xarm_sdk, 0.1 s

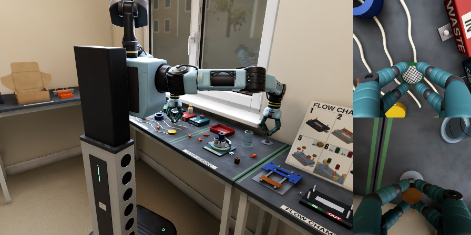R 478 -546 67, 0 0 -100, 0 100 0, 5, tips 19 -11 130, 19 10 130, -19 10 130, -19 -10 130. L 403 -11 41, 0 0 -100, 72 -70 0, 10, tips 19 13 130, 19 -13 130, -19 -13 130, -19 13 130. Base. Camera -637 -664 505, 80 49 -35, 53 -85 3
right.set_servo_cartesian([477.9, -546.5, 66.9, 180.0, 0.0, -180.0])
right.set_gripper_position(37)
right.move_thumb(19.2, -10.6, 129.9)
right.move_index(18.6, 10.4, 130.3)
right.move_middle(-18.6, 10.0, 129.9)
right.move_ring(-18.6, -10.4, 130.2)
left.set_servo_cartesian([402.9, -11.5, 41.2, 180.0, -0.1, 45.8])
left.set_gripper_position(79)
left.move_thumb(19.1, 13.4, 129.7)
left.move_index(18.6, -13.2, 129.9)
left.move_middle(-18.6, -12.5, 129.6)
left.move_ring(-18.6, 13.2, 129.6)
base.move(0.0, 0.0, 0.0)

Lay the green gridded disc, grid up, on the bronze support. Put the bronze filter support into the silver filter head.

right.set_servo_cartesian([456.3, -540.0, 127.3, 180.0, -0.1, -180.0])
right.set_gripper_position(0)
right.move_thumb(18.7, -4.5, 127.4)
right.move_index(18.6, -0.5, 125.6)
right.move_middle(-18.6, -0.4, 125.6)
right.move_ring(-18.6, 0.6, 125.5)
left.set_servo_cartesian([401.8, -11.4, 79.3, 180.0, -0.2, 45.8])
left.set_gripper_position(0)
left.move_thumb(18.1, 7.8, 127.7)
left.move_index(18.6, -3.9, 126.1)
left.move_middle(-18.6, -3.1, 125.5)
left.move_ring(-18.6, 3.8, 126.0)
base.move(0.1, 0.0, 0.0)
